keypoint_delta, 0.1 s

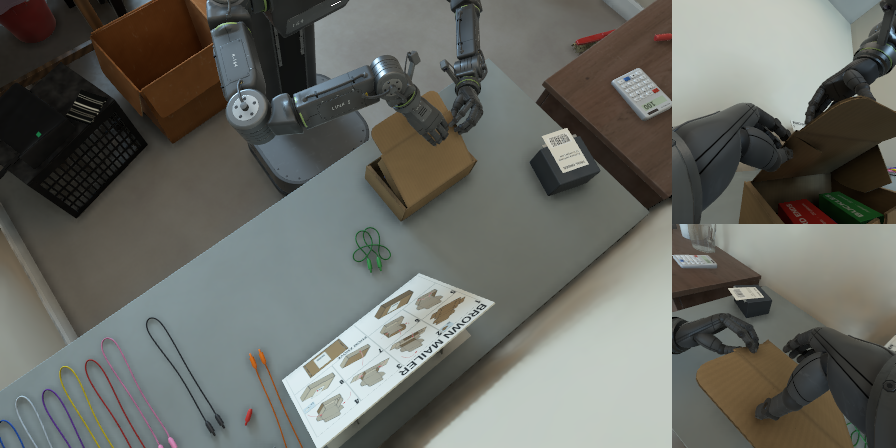R 231 969 600, 19 94 28, 78 4 -63, 76, tips 14 -5 104, 18 84 105, 3 83 105, -11 84 102, -23 83 89. L 302 1019 626, -57 26 -78, -41 73 54, 0, tips 10 -36 103, 20 -46 105, 1 -49 105, -12 -51 104, -23 -44 92. Base. Camera 1939, 1 94 33, 100 -1 0

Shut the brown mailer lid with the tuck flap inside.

R494526503507498502494501500t498501500i500498500m500499500r500499500l500501500 L500499500501499501501499501t504470482i497514494m503513494r501506498l500500500 B500500500
